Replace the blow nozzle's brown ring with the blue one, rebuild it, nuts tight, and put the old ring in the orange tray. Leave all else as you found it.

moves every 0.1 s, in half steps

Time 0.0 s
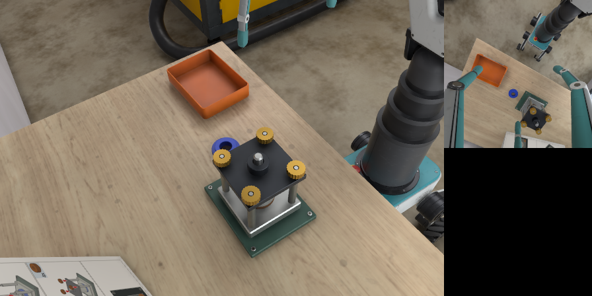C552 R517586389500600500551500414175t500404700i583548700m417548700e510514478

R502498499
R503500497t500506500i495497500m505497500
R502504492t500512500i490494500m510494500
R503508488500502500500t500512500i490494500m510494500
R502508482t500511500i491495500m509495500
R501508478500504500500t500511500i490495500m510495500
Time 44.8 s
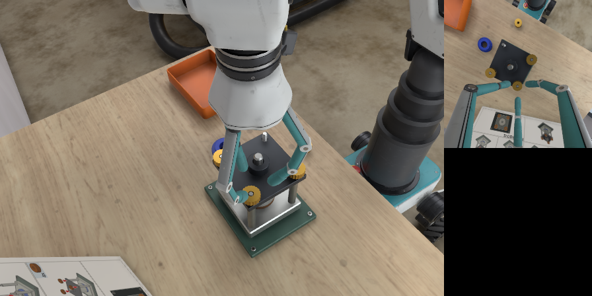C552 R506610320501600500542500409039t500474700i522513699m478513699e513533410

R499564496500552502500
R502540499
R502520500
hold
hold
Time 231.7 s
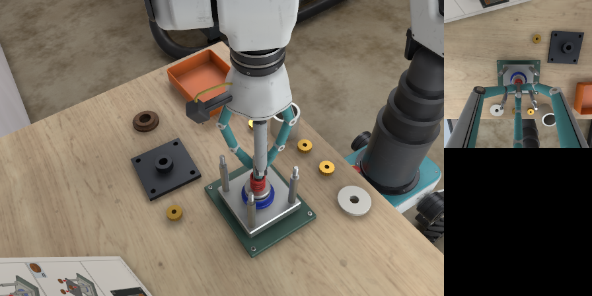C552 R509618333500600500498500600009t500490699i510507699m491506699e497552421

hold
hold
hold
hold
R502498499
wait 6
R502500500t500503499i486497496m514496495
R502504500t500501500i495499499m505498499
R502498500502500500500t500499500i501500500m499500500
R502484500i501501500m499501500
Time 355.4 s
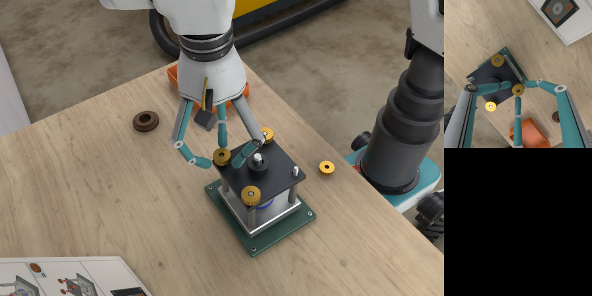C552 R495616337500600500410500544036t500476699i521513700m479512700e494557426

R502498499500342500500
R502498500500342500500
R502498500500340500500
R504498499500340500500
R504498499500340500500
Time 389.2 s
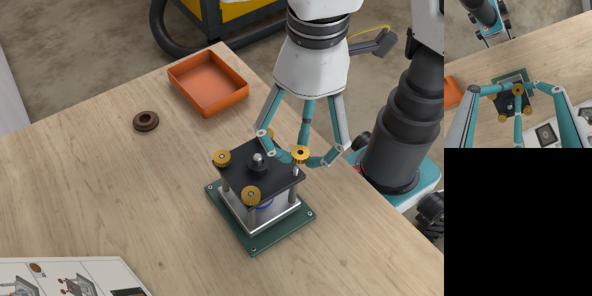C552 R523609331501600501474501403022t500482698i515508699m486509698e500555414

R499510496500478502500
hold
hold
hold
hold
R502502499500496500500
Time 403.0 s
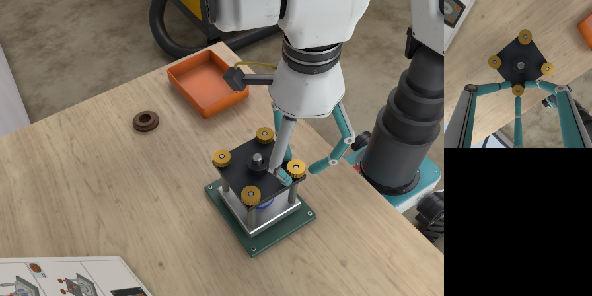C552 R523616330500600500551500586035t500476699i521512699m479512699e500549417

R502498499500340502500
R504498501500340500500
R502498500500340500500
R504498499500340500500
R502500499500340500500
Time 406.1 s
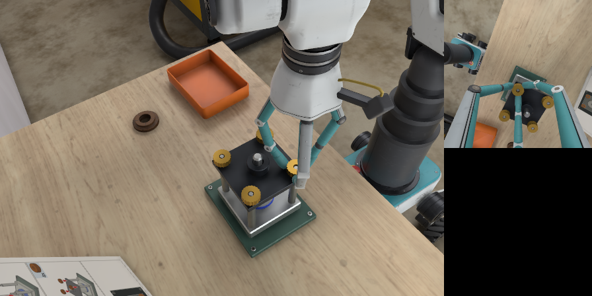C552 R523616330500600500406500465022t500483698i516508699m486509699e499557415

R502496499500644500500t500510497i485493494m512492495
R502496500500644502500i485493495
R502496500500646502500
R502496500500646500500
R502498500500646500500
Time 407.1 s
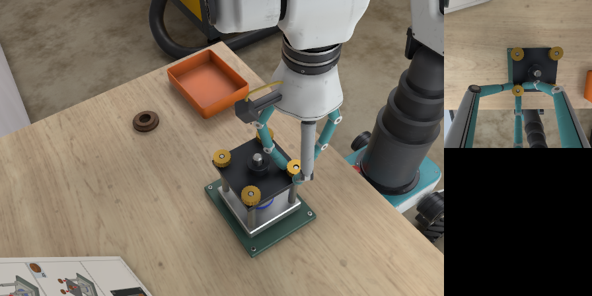C552 R523616330500600500510500600022t500483699i515508699m485510699e500551416

R502496499502644500500
R502496499502644500500e509476498
R502496499500644500500
R502498499500646502500
R504496501500646500500i484492494m514490494
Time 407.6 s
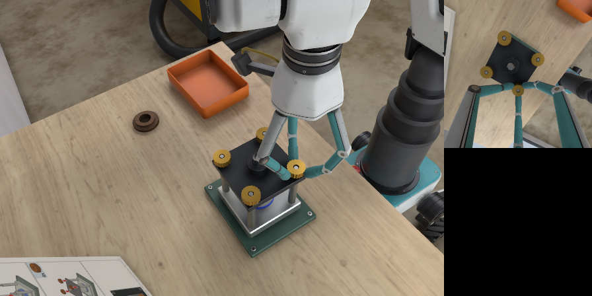C552 R523616330500600500590500544022t500483698i515509699m485510699e501547417

R504496499500644500500i485493495m513491495
R502498499500644500500t500509497
R502498499500644500500
R502496499500646500500
R502496499500646500500
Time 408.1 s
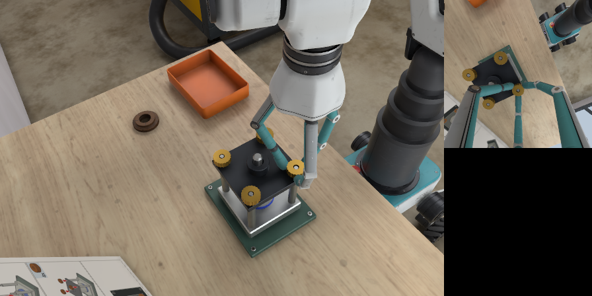C552 R523616330500600500585500447022t500483698i515509699m485510699e503542417

R502498499500638500500t500510497i483492494m514491495
R502496499500600500500t500512497i481491493m516490494
Rt500514496i479490492m517489493
Rt500515495i478490491m518488492
Rt500510497i484494494m512492495
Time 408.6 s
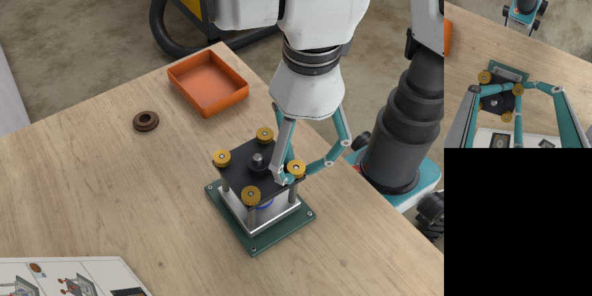C552 R523616330500600500537500407022t500483699i515508699m486509699e504539418

Ri483493494m513491495
Rt500512496i481492493m515490494
R502496500500498500500t500506498i490496497m508495497
R502498500500492500500t500501500i500499500m501500500
R502498500500464500500t500499500i501500500m499501500
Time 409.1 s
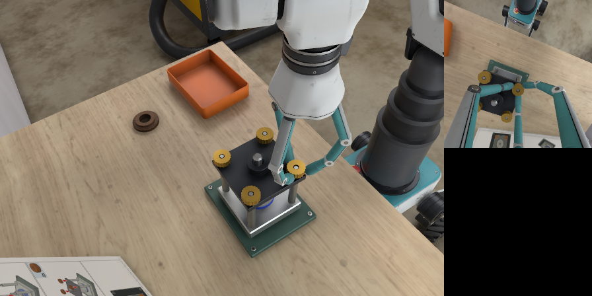C552 R523616330500600500539500408024t500482699i516509700m485510699e504539418

R502498499500418500500t500498500i501501500m499501500
R504498499500378502500t500498500i501501500m498501500
R504498499500354502500t500497500i502501500m498501500e490524498
R504498501500344502500t500497500i503501500m497501500
R504498501502342500500t500498500i503501500m498501500
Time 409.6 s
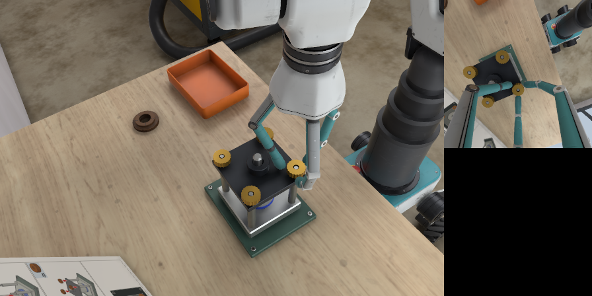C552 R523616330500600499596500471032t500478699i519511700m481511699e502543417

R502500500502340500500t500498500m498501500
R502500499500340500500m498501500
R502498499500340500500
R502496499500342500500
R502498500500342500500
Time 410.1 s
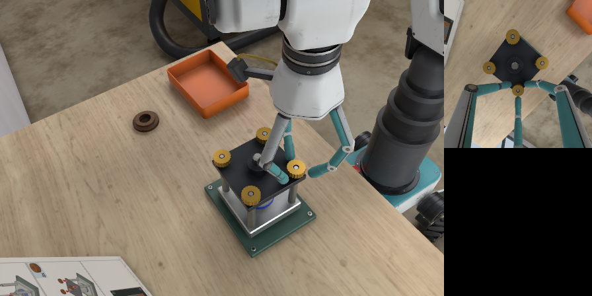C552 R523616330500600500568500573035t500476699i521512700m479512699e501549416

R504498499500340500500
R504500501500340500500e494520500
R502498499498340500500
R502498499498340500500
R502496499498340500500
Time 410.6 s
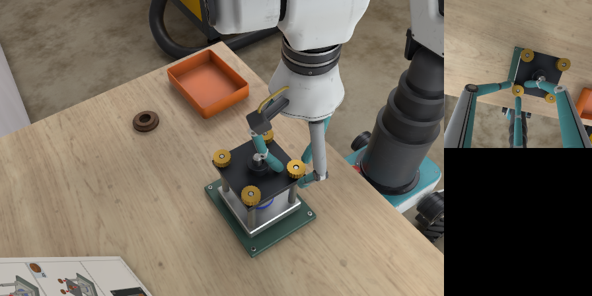C552 R523616330501600500463500593035t500476699i521512700m479512699e499553416

R504498501500342500500i500501499
R504498501500342502500
R502498499500340500500
R502498499500340500500e498514500
R502498499500340500500
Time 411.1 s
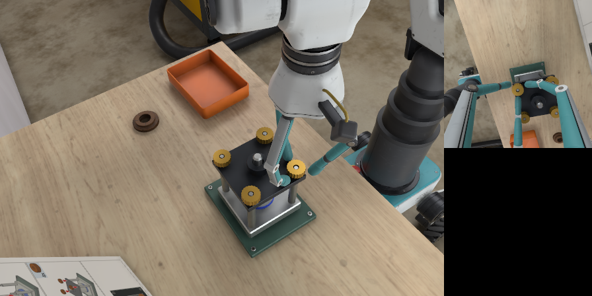C552 R522616330500600500400500508035t500476699i521512699m479512699e499556415

R504500499500340500500
R504500499500340500500
R502498499500340500500
R502498500500342500500
R504498501500342500500
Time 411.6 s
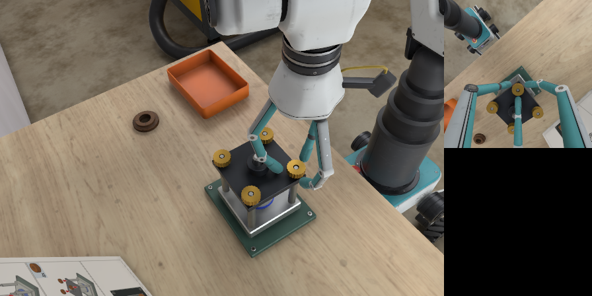C552 R523616330500600500449500414035t500476699i521512699m479512699e499559415

R504498499500368500500
R502498499500414500500
hold
hold
hold
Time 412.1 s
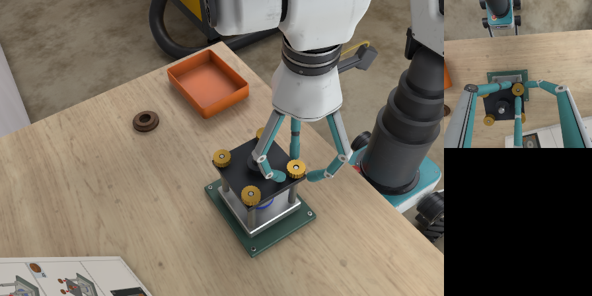C552 R523616330500600500495500400035t500476699i521512699m479512699e499560414

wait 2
R504498501500504502500t500501500i499499500m502499500
R504498501500510502500t500507500i494496500m504498500
R504498501500522500500t500509500i497498500
R502498499500540500500t500504500i497498500m503498500
R502498499500574500500t500499500i497498500m503497500
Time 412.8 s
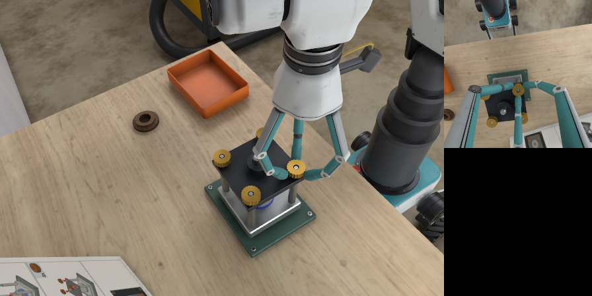C552 R523616331500600500485500401026t500482699i517510699m483510699e498560414

R502498499500608500500t500498500i501500500m503497500e501488502
R504498499500630500500t500501500i499500500m500499500
R502498500500640500500t500508498i491496497m508495497
R504498501500642500500t500514496i483491494m516491494
R502500499500644500500t500514495i482491493m517489493
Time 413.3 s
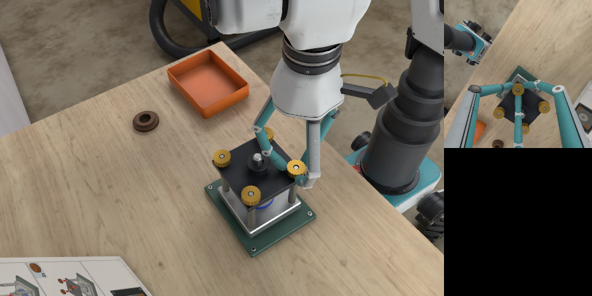C552 R523616331500600500416500446023t500482699i516509699m485510699e499557415

R502498499500644500500t500511497i486493495m513491495
R502498499500646502500t500510497m512491495
R502498499500646500500
R502498499500646500500
R502498500500644500500
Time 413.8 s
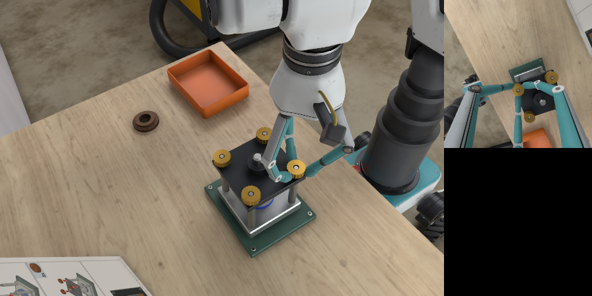C552 R523616330500600500410501544022t500483699i516509699m485509699e499556416

R502498500502644500500
R502498500502644500500e503482503
R502498500500646500500
R502498500500646502500
R502498500500646502500
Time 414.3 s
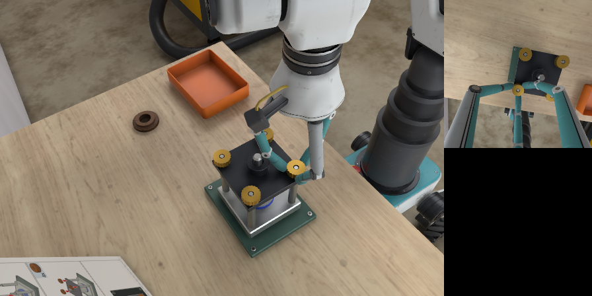C552 R523616330500600500489500599022t500482699i516508699m485509699e500552416

R502498499500646500500t500512496i486493495m514491494
R502498500500644500500t500511497i487494496m513492495
R502498500500644500500
R502498500500644500500t500510497
R502498500500646500500
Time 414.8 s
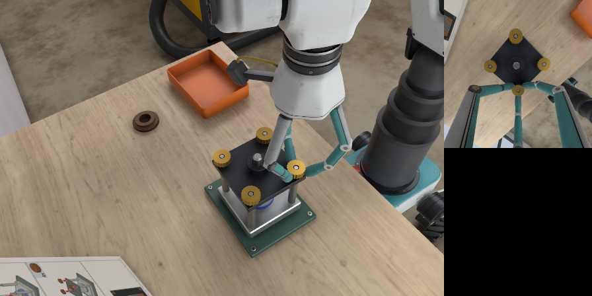C552 R523616330500600499579500562022t500483699i515509699m485509699e500549417

R504498501500646500500
R504498501500646500500t500511497i486492495m514491495
R504498499500644500500t500510497i487493495m513491495
R504498499500644500500e512470501
R502498499500644500500
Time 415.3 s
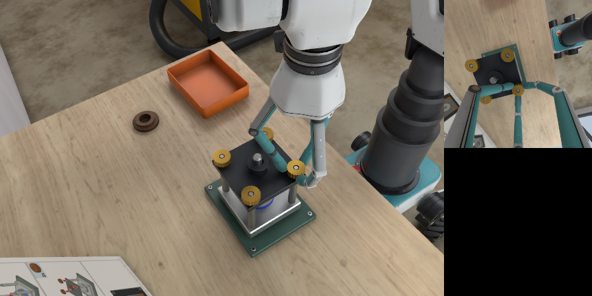C552 R523617330500600500594500465022t500483699i515509699m485509699e502544417

R502498499500646500500
R502498499500638500500
R502498499500600500500
R502498499500556500500
hold
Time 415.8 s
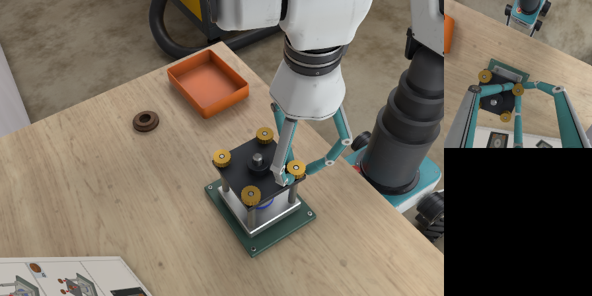C552 R523617330500600500539500408022t500483699i516509699m485509699e504539417

hold
hold
hold
R502498500500494500500t500505499i493496498m506496498
R502498500500482500500t500501500i499500500m500500501
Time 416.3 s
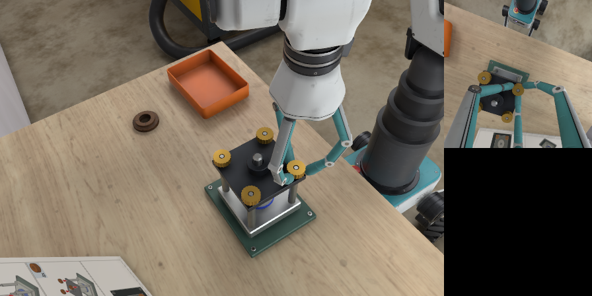C552 R523617330500600500538500407023t500482699i516509699m485509699e504539417

R502498500500444500500t500499500i501500500m499501500
R504498499500402500500t500498500i501501500m499501500
R504498499500370500500t500498499i502500499m499501499
R504498499500356500500t500497500i502501500m498501500
R502498499500350500500t500497500i503501500m498501500
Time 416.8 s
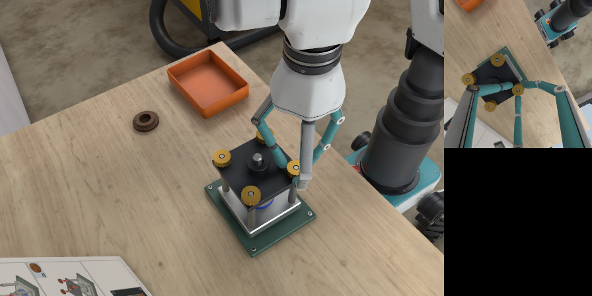C552 R523616330500600500590500457029t500479699i518511699m482511699e502543417

R502500500500350500500m497502500
R502498500500348500500t500498500
R502498500500348500500m498501500
R504498499500348502500t500499500
R504498499500348502500i501501500e495520497
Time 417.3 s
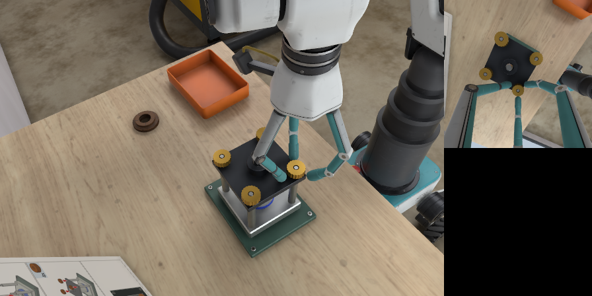C552 R523617330500600500581500558034t500476699i520512699m479512699e500548417

R504498499500348500500
R502498499500348500500
R502498499500348500500
R502498500500348500500
R502498500500350500500e496518501
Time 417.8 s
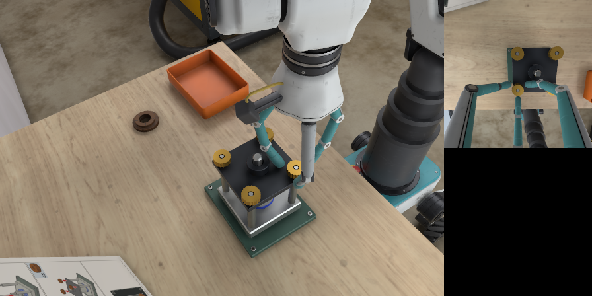C552 R523616330500600500489500599035t500476699i521512699m479512699e499552416

R502498499500350500500
R504498499500348500500
R504500499500348500500
R502498499500348500500
R502500500500348500500
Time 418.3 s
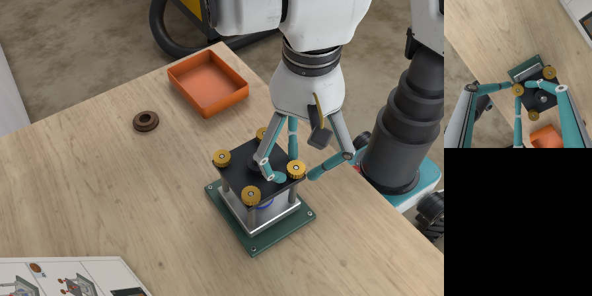C552 R523616330500600500408500539035t500476699i521512699m479512699e499555415

R504498501500348500500
R504498499500348500500
R502498499500348500500
R502498499500348500500
R504498501500348500500
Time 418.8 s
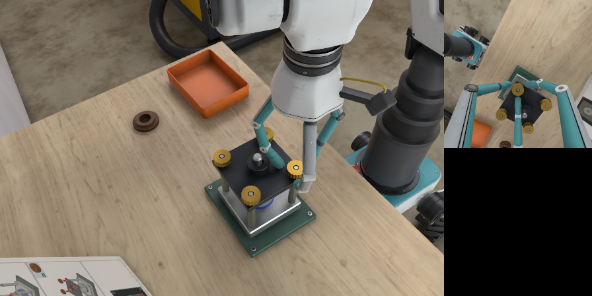C552 R523616330500600500422500438035t500476699i521512699m479512699e499558415

R504498501500356500500e498508501
R502498499500396500500
R502498499500442500500
hold
hold
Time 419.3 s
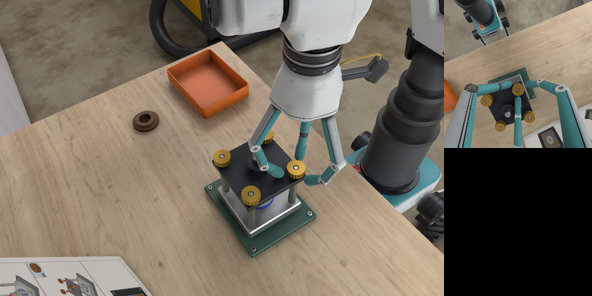C552 R523617330500600500467500406035t500476699i521512699m479512699e499559415

hold
hold
R502498499500504500500t500504500i496498500m504498500
R502498499500510500500i492495500
R502498499500524500500i497498500
R504498501500540500500t500503500i497498500m503498500
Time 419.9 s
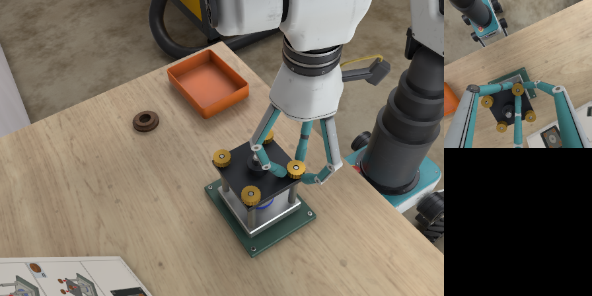C552 R523616330500600500460500408027t500480699i517510699m483510699e499559415

R504498501500572500500t500504500i501501500m503498500
R502498500500602500500m503498500
R502498499500622500500i495498499m504497499
R502498499500632500500t500508497i486492495m511492495
R504498499500636500500t500515494i480488492m518488492
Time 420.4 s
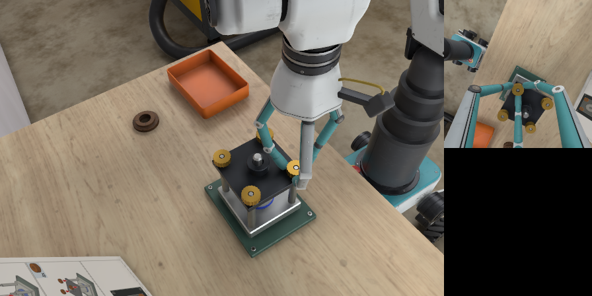C552 R523616330500600500408500460023t500482699i516509699m485509699e499558415

R504498499502636500500t500516494i480489492m519488492
R504498499500638500500t500510497i488493496m512492495e501488502
R502498499500638500500i487493496
R502498500500638500500m512491495
R502498500500636500500
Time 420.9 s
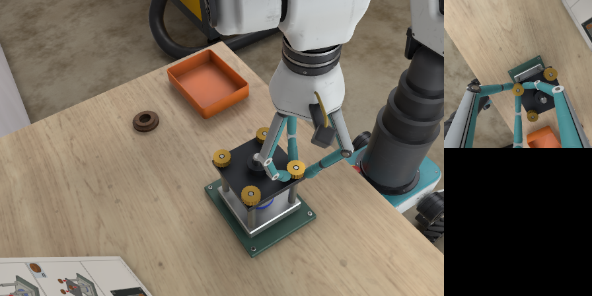C552 R523617330501600500415501552022t500482699i515509699m485509699e499556416

R502498499502636500500
R502498499502638500500
R502498499500638500500
R502498499500634502500e502482507
R502498500500610502500
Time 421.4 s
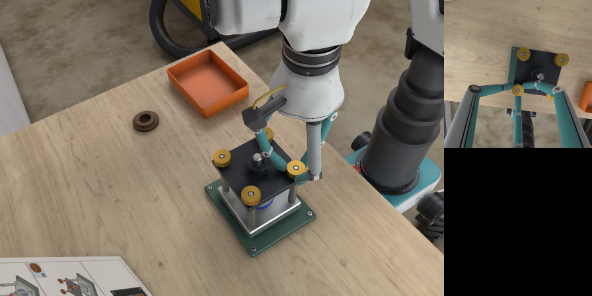C552 R523617330500600500492500600022t500482699i515509699m485509699e499553416

R502498500500582500500
R502498499500562500500t500511497i488491496m514491495
R502498500500552500500t500510497m513491495
R502498499500550500500
R502498500500548500500i488492495
